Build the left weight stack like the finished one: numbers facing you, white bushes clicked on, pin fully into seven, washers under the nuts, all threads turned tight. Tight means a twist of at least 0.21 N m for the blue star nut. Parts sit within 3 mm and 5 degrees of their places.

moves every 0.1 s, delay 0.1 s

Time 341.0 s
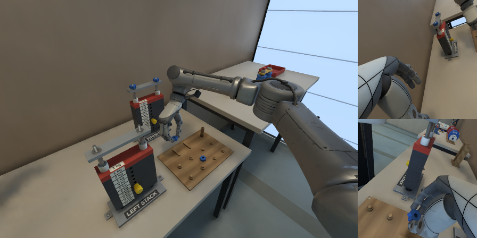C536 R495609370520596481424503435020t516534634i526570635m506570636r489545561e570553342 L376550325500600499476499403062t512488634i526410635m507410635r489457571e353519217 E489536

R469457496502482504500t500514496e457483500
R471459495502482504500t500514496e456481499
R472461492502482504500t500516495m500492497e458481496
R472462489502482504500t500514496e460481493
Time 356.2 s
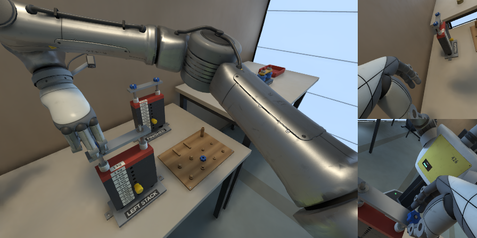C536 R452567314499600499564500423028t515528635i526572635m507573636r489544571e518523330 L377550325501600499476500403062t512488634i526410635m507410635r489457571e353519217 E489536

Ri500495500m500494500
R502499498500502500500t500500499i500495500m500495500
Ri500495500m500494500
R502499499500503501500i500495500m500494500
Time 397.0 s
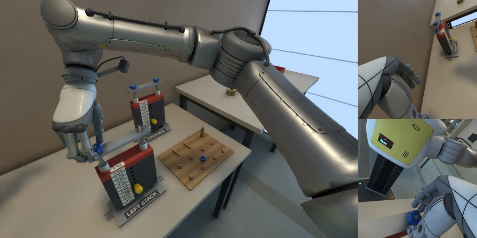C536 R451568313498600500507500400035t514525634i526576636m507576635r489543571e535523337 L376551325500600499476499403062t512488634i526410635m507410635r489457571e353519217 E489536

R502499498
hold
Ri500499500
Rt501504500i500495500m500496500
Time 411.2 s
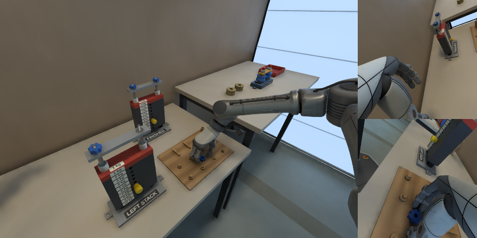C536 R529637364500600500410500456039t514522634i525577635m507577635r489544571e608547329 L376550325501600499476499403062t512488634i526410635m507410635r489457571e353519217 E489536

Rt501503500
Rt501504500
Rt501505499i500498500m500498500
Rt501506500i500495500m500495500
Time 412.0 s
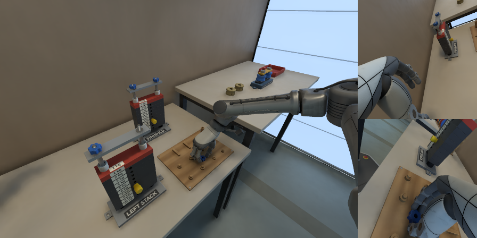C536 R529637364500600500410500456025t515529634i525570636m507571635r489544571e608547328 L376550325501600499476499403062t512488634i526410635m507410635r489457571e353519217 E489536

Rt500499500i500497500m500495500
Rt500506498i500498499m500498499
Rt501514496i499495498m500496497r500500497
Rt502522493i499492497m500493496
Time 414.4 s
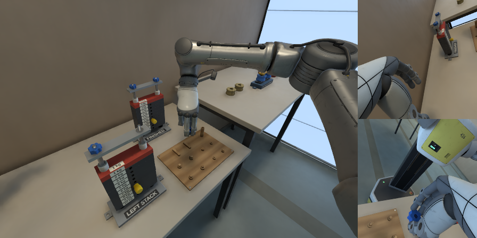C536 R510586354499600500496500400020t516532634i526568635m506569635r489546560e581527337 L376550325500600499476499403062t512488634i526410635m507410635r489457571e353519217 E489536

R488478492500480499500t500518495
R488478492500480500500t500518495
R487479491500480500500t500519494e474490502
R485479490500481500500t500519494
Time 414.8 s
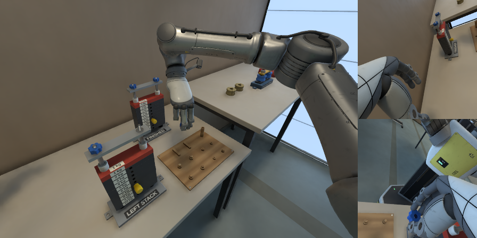C536 R505578351500600500521500402020t516532634i526568635m506568635r489546560e574525338 L376550325501600499476499403062t512488634i526410635m507410635r489457571e353519217 E489536

R484479489500481500500t500519494
R483480489500480500500t500519494e470481496
R481481488500480500500t500519494e467471491
R479482486500481500500t500519494e464468488
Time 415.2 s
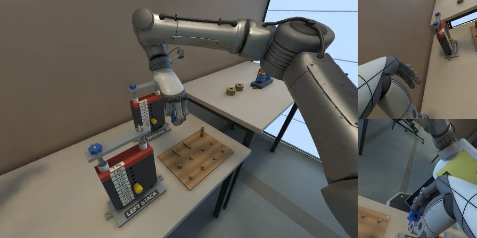C536 R497569346500600499551500414020t516532634i526568635m506568635r489546560e560515336 L376550325500600499476499403062t512488634i526410635m507410635r489457571e353519217 E489536

R477483485501481500500t500519494e464472488
R474485484501480500500t500519494e463478488
R472487483500481500500t500519494e462481487
R470490481500482500500t500519494e460483485
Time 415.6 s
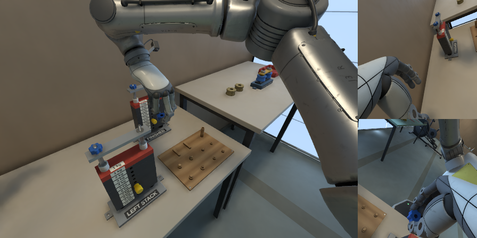C536 R487563341500600500571500430020t516532634i526568635m506568635r489546560e549507332 L376550325501600499476499403062t512488634i526410635m507410635r489457571e353519217 E489536

R470491481500483500500t500519494e462485484
R475495484501487500500t500519494e468491487
R482497488501492501500t499519494e477495491
R491499494500496501500t499519494
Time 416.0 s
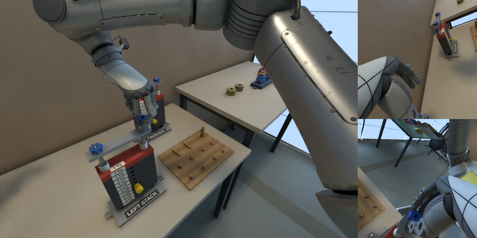C536 R476560335501600500584500446020t516532634i526568635m506568635r489546560e535500326 L376550325501600499476500403062t512488634i526410635m507410635r489457571e353519217 E489536

Rt499519494
Rt499519494
Rt499519494
Rt499519494m501491497
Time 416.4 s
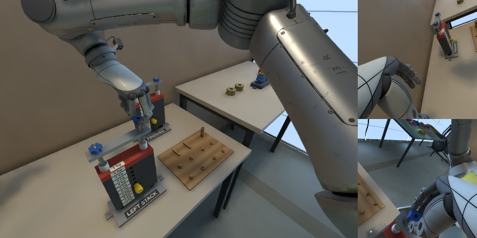C536 R474560334500600500586500448020t516532634i526568635m506568635r489546560e532499325 L377550325500600499476499403062t512488634i526410635m507410635r489457571e353519217 E489536

Rt499519494
R502499498t499519494
Rt499519494m499491496
Rt499519494
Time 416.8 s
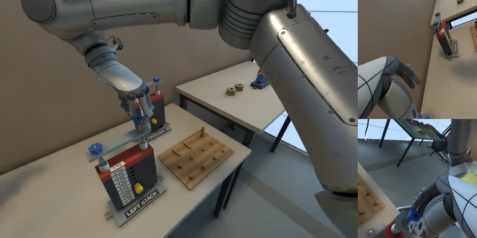C536 R474560334500600500585500448020t516532634i526568635m507569635r489546560e533499325 L376550325501600499476500403062t512488634i526410635m507410635r489457571e353519217 E489536

Rt499519494
Rt499519494
Rt499519494
R501501499t499519494
R501505499t499519494
R501509500t499519494
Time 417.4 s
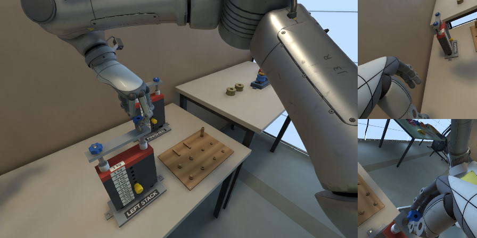C536 R474561334500600500585500448020t516532634i526568635m507568635r489546560e533499325 L376550325501600499476499403062t512488634i526410635m507410635r489457571e353519217 E489536

R501510500t499519494
R501509499t499519494
R501509499t499519494
R501506499501506500500t499519494e498503501
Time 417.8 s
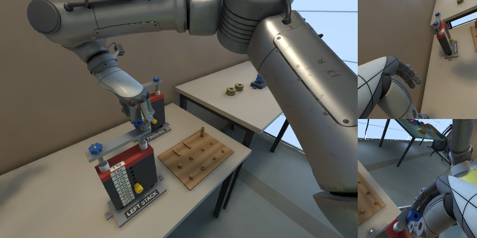C536 R474565334500600500585500448020t516532634i526568635m507568635r489546560e532502326 L376550325501600499476499403062t512488634i526410635m507410635r489457571e353519217 E489536

R502503499500514500500t499519494e500500500
R502500498500527501500t499519494
R501500498500541501500t499519494m500492497e513497502
R502500499500550500500t499519494
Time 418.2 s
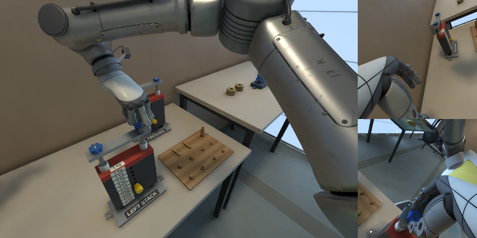C536 R474567334500600500573500432020t515532634i526567635m507568635r489546560e534502327 L376550325501600499476500403062t512488634i526410635m507410635r489457571e353519217 E489536

R501500499500553500500t499519494e534507511
R501500499500554501500t499519494e548522519
R502500499500554501500t499519494e556530521
R502500499499554501500t499519494e558532517
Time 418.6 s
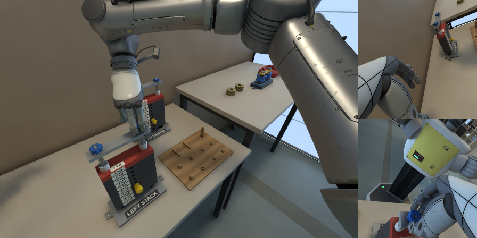C536 R474567334501600501508501400020t515531634i526567635m507568635r489546560e548504331 L376550325501600499476500403062t512488634i526410635m507410635r489457571e353519217 E489536

R502500499499554501500t499519494e557524509
R502499499500554501500t499519494
R502499499501554501500t499519494
R502500499501554501500t499519494e535462472
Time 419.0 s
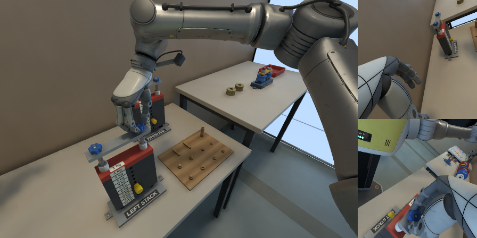C536 R474567333502600500436501423020t515532634i526567635m507568635r489546560e570510333 L376550325501600499476499403062t512488634i526410635m507410635r489457571e353519217 E489536

R501500499501554501500t499519494
R501499498501548501500t499519494e505440456
R501500498501541502500t499519494
R501500498501535501500t499519494e468433443
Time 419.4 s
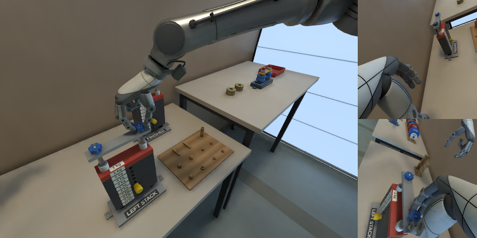C536 R473567334501600499401501487020t515532634i526567635m507568635r489546560e579491320 L376550325501600499476499403062t512488634i526410635m507410635r489457571e353519217 E489536

R500501497500534500500t499520494e436426423
R501501497501537499500t499520494
R502499497502539499500t499520494i499492498
R502499498502534499500t502520494
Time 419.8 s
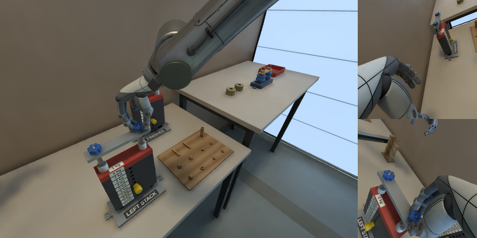C536 R473567333500600498407501538020t515531634i525566635m507568634r489546560e556462289 L376550325500600499476499403062t512488634i526410635m507410635r489457571e352519217 E489536

R502499499502526499500t502519494m499491497
R503499500502521500500t502520494i498491497e454503462
R502500500501515499500t502519494
R501500499500508499500t502520494
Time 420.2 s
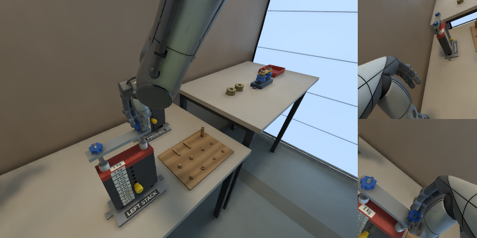C536 R474566334499600499430500572020t515531634i526567635m506568635r489546560e528457263 L376550326501600499476499403062t512488634i526410635m507410635r489457571e353519218 E489536

Rt502519494
R502500499t502519494
Rt502519494
Rt502519494
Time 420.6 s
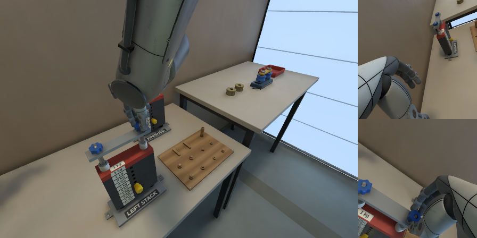C536 R474567334499600499436500577020t515532634i525567635m506568635r489546560e525458260 L376550326501600499476499403062t512488634i526410635m507410635r489457571e353519218 E489536

Rt501519494
Rt501514497i499493498m500494498
R501500499500499499500t500504499i500498499m500498499
R501501499501496499500t500499500i500501500m500501500
R502501499501491500500
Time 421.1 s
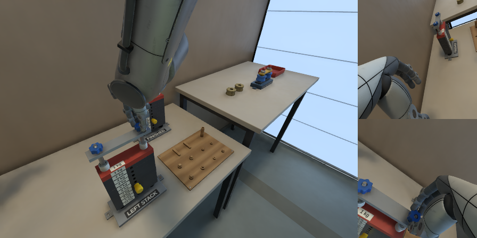C536 R474567334501600500435501576021t515531634i526568635m506568635r489546560e525458260 L376550326501600499476500403062t512488634i526410635m507410635r489457571e353519218 E489536

R502500499500483500500i500501500m500501500
R501501498499466500500t500499500i500501500m500501500
R500501497498453500500t500497500i500503500m500503500
R502500500499452501500t499494500i500506500m500506500r500499504
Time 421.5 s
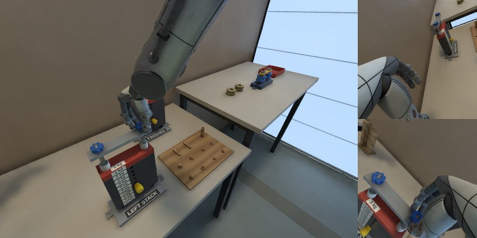C536 R473568333502600499408502539026t515529634i526570635m506571635r489546560e551460286 L377550326501600500476500403062t512488634i526410635m507410635r489457571e353519218 E489536

R504497503500456502500t499496500r500499506e594576603
R503496502500456502500t500499500m501503500r500499506e564587587
R501496500499451501500r500499506e533587572
R501498499499446501500r500499505e504577558
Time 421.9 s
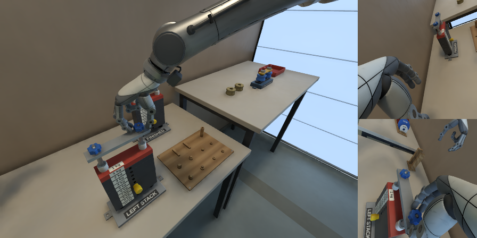C536 R473567333502600502401502485034t514525634i526575635m507576635r489545567e575483313 L376550325500600499476500403062t512488634i526410635m507410635r489457571e352519217 E489536

R501499499498444501500r500499503
R502499498498444500500r500499502e465549534
R501499498498444500500e454537524
R500499497498443500500
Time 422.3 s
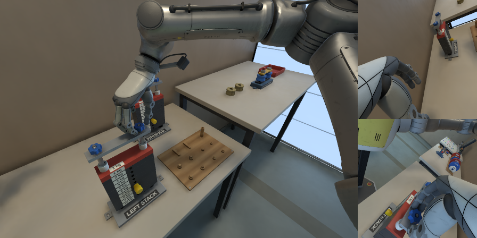C536 R474567334500600502442501419034t514526634i526575635m507576635r489543571e571509332 L376550325500600499476499403062t512488634i526410635m507410635r489457571e353519217 E489536

R500499497499443499500e445522511
R501499498500444499500e444511504
R501499498500444499500e448504498
R501499498500443499500e452502495
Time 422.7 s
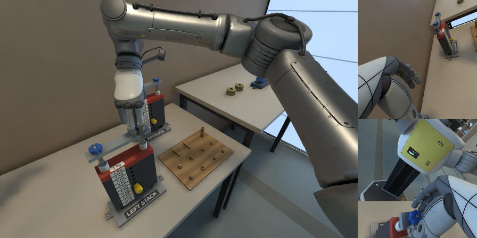C536 R474567334498600500528501404034t514526634i526575635m507576635r489543571e547518337 L376550325500600499476499403062t512488634i526410635m507410635r489457571e353519217 E489536

R500499498500443499500e456485487
R500499498501444499500e463463476
R501498498501444499500e471457473
R502497497501454499500e481470480
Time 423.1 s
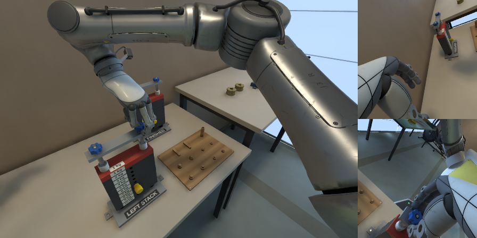C536 R474567334499600499588501453034t514526634i526575635m507576635r489543571e534506329 L376550325501600499476499403062t512488634i526410635m507410635r489457571e353519217 E489536

R502498498501475499500
hold
hold
hold
